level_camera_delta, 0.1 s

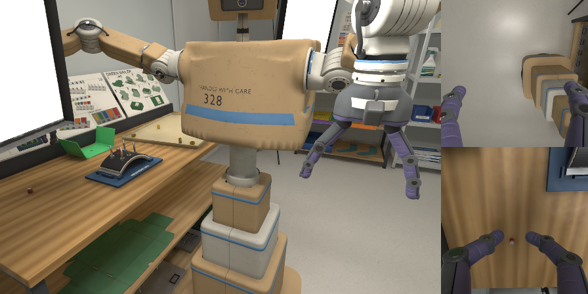R -637 318 868, 0 100 0, 87 0 -50, 28, tips 0 -22 146, 0 22 146. L 206 199 344, 0 100 0, -90 0 44, 126, tips 0 75 146, 0 -74 147. Base. Camera 485, -1 38 93, 100 2 0

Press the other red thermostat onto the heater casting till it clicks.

R497503507501493500500t500500500i500500500 L500500500 B500500500
